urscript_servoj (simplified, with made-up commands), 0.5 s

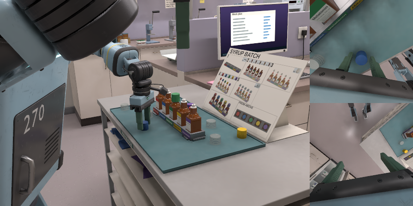R joints 126 18 -73 84 -69 115 -106, 425 -75 401, 0 0 -100, 0 100 0, 110. L joints 71 94 -80 133 -104 72 21, 271 415 31, 0 0 -100, -36 -93 0, 50. Torso joints 494. Base. Camera 424 -631 457, -10 95 -31, 100 9 -5
right: servoj([2.1950, 0.3204, -1.2736, 1.4651, -1.2081, 2.0066, -1.8577])
right: rq_move(0)
left: servoj([1.2419, 1.6380, -1.3965, 2.3216, -1.8134, 1.2653, 0.3608])
left: rq_move(140)
set_torso([0.494])
set_base([0.000, 0.000, 0.0000])

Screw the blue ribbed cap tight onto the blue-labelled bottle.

left: servoj([1.2412, 1.6381, -1.3962, 2.3215, -1.8146, 1.2639, 0.3610])
left: rq_move(206)
set_base([0.000, 0.000, -0.0002])
